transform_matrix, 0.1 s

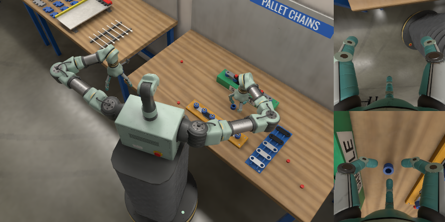R 492 -361 876, 0 0 -100, -70 71 0, 59, tips 0 -37 139, 33 19 139, -32 19 140. L 331 360 1009, 0 0 -100, 0 -100 0, 142, tips 0 82 147, 71 -41 147, -71 -41 147. Base. Camera -574 -346 2294, 51 23 -83, 35 -94 -4
right matrix: -0.715 -0.699 0.001 0.492 -0.699 0.715 0.002 -0.361 -0.002 0.001 -1.000 0.876; gripper: 0.059; thumb: 0.000 -0.037 0.139; index: 0.033 0.019 0.139; middle: -0.032 0.019 0.140
left matrix: 1.000 0.000 -0.002 0.331 0.000 -1.000 0.000 0.360 -0.002 0.000 -1.000 1.009; gripper: 0.142; thumb: 0.000 0.082 0.147; index: 0.071 -0.041 0.147; middle: -0.071 -0.041 0.147
base: 0.000 0.000 0.000

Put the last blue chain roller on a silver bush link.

right matrix: -0.597 -0.802 0.000 0.500 -0.802 0.597 0.002 -0.344 -0.001 0.001 -1.000 0.871; gripper: 0.060; thumb: 0.000 -0.038 0.140
left matrix: 1.000 0.000 -0.002 0.331 0.000 -1.000 -0.001 0.361 -0.002 0.001 -1.000 1.009
